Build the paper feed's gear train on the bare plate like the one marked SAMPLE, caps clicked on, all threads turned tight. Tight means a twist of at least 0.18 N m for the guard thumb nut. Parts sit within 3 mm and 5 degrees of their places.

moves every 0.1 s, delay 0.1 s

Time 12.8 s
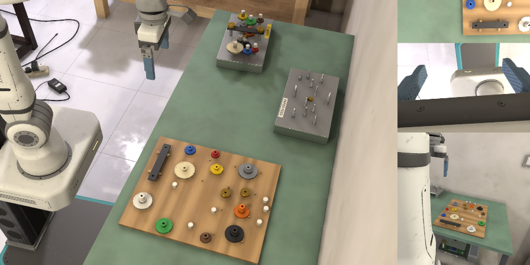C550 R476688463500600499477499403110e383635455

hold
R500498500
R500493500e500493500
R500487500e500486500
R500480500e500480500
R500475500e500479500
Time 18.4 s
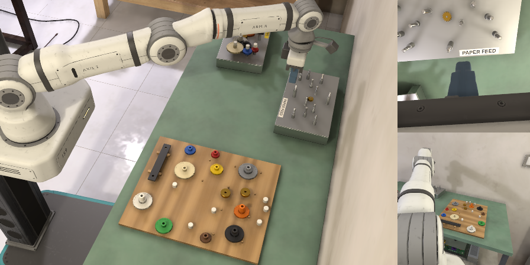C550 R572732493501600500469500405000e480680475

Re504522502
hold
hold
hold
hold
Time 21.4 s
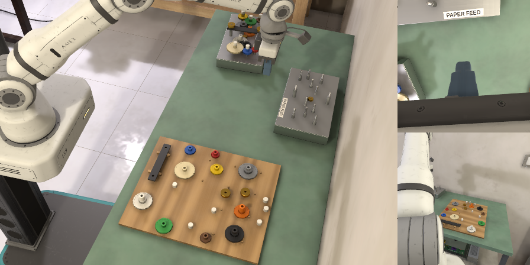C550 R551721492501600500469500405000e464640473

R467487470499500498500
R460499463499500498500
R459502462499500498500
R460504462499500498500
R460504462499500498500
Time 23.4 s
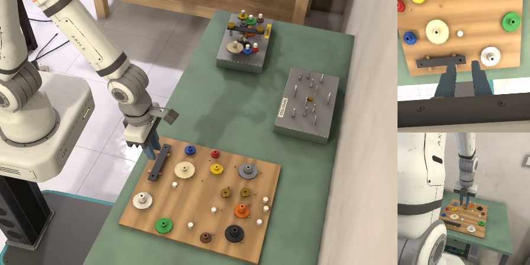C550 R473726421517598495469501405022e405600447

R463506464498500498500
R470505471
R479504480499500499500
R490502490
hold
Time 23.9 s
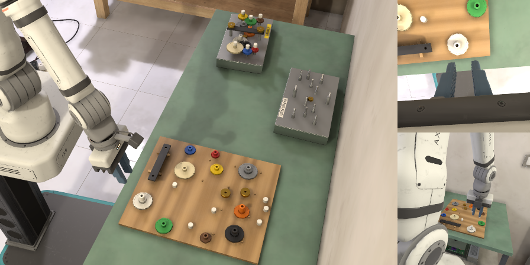C550 R455730405520598494469500405022e399599444

hold
hold
hold
R503509501
R507519502
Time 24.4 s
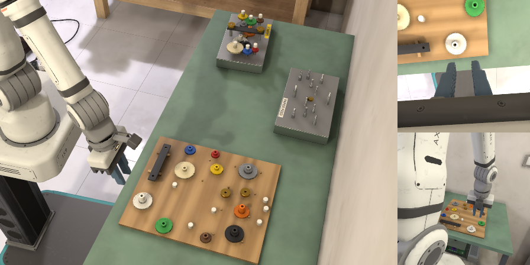C550 R455730405520598493469500405022e399599443

R512532503501500501500
R515540504
R515541504500500500500
R514538504
R510531503
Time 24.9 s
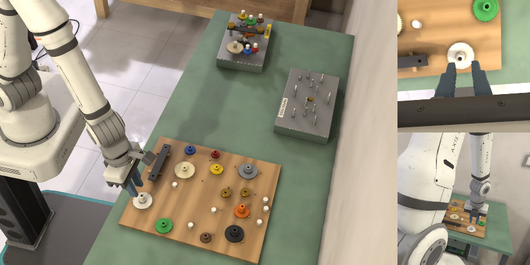C550 R462748406519598494469500405022e416605433

R505524501
R502515500
R500507500
hold
R500500500
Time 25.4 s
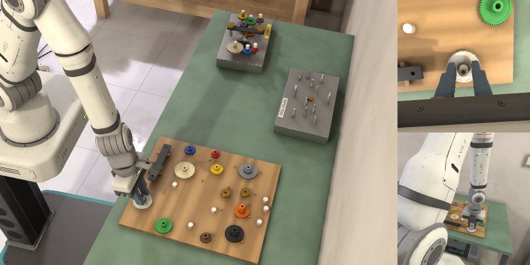C550 R464757407519598494469500405022e427611427

hold
R500500501500500499478
hold
hold
hold
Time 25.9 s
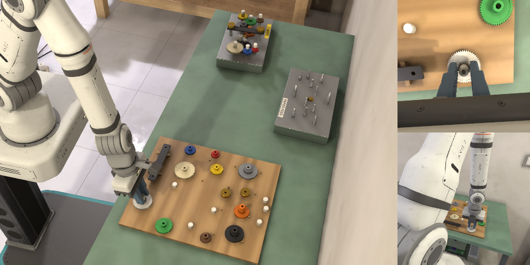C550 R464757407520598494469500405018e427611427

hold
hold
R500493500
R500487500
R499483500
R504480504500500501500
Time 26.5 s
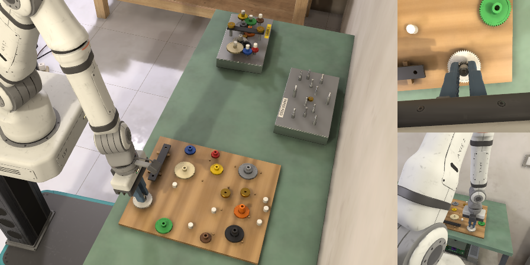C550 R464754407521598494469500405012e425610428

R513474512
R523473521
R532480529
R539489534
R542493537
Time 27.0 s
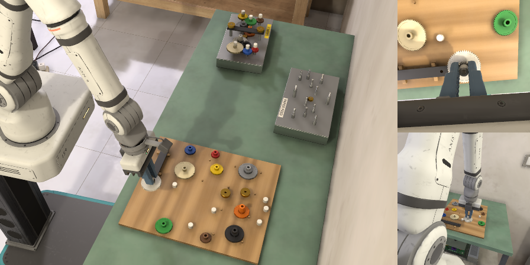C550 R470744413520598493469500405012e419605438

R542493538
R541493538
R541493537
R541493537
R541494537
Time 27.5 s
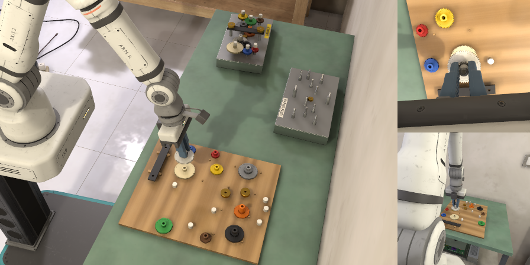C550 R492740432520598493469500405012e428607447

R541494537
R541493537
R541493537
R541493537
R541493537
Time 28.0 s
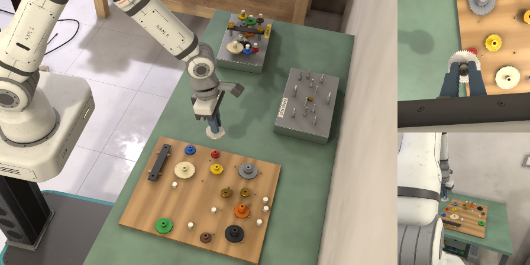C550 R515736452520598493469500405012e438613456

R541493537
R541494537
R541495537
R541496537
R541498537
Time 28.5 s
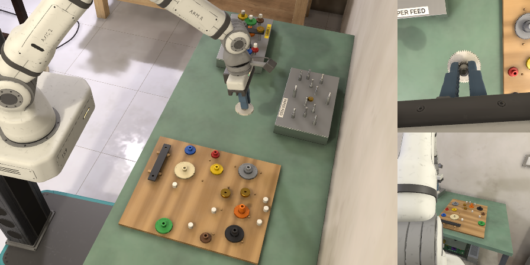C550 R535733469520598493469500405012e450623465

R541499537
R541500537501500500500
R541500537
R541501537
R542501537
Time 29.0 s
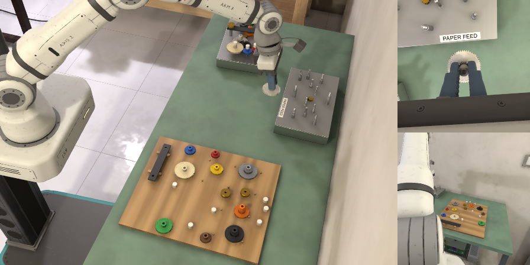C550 R558732490519598494469500405012e463640474

R539502534
R532504528
R523504521
R512503511
R505502503
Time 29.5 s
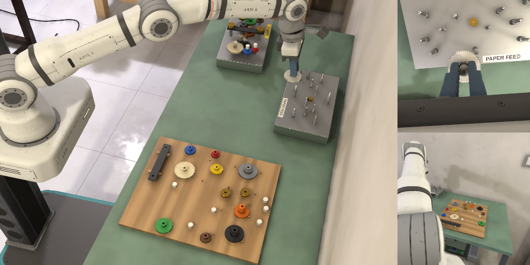C550 R576735506519598494468500405012e476670483

hold
hold
R500499500
hold
R497499498
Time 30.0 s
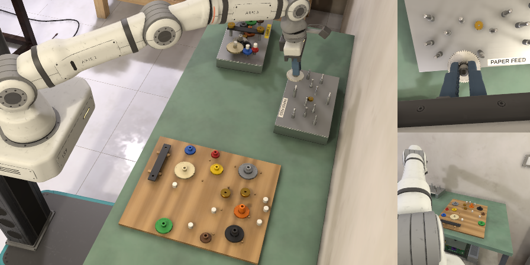C550 R577735507520598494468501405012e477674484

R490498491499499500500
R481495482499498500500
R470492472500497500500
R463493466500497500500
R459493463500497501500
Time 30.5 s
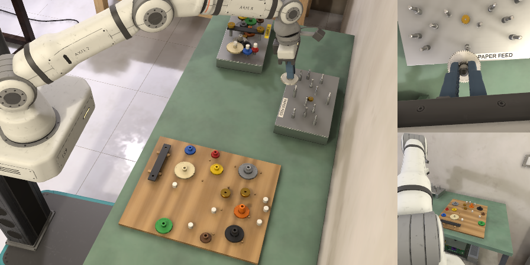C550 R570734500520598494471500404012e471655480

R458494463500497501500
R459494463500497501500
R461494465499497501500
R469495472499498501500
R479497481
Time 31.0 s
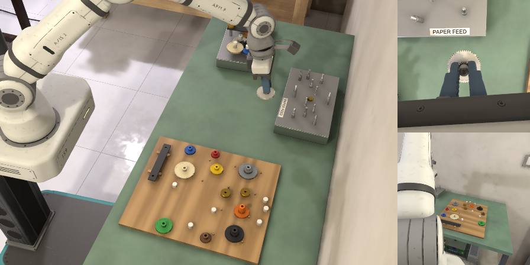C550 R549730482521598495477500403012e457630469

R490499491500499500500
hold
hold
R500500500
B500500497
B499500490
